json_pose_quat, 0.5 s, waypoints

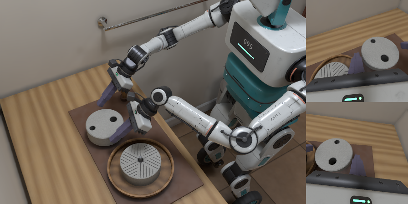R 671 -186 934, 66 2 -75, 3 -100 0, 0. L 681 6 933, 69 -10 -72, -15 -99 0, 0. Base. Camera 836 663 1869, -29 -61 -74, -91 41 2
{"right": {"position": [0.671, -0.186, 0.934], "rotation": [0.004, -0.937, -0.013, -0.350], "gripper": 0.000}, "left": {"position": [0.681, 0.006, 0.933], "rotation": [0.026, 0.925, -0.070, 0.374], "gripper": 0.000}, "base": [0.000, 0.000, 0.000]}

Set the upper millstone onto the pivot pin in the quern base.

{"right": {"position": [0.686, -0.165, 0.909], "rotation": [0.005, -0.937, -0.013, -0.350]}, "left": {"position": [0.693, -0.018, 0.909], "rotation": [0.027, 0.924, -0.070, 0.374]}}
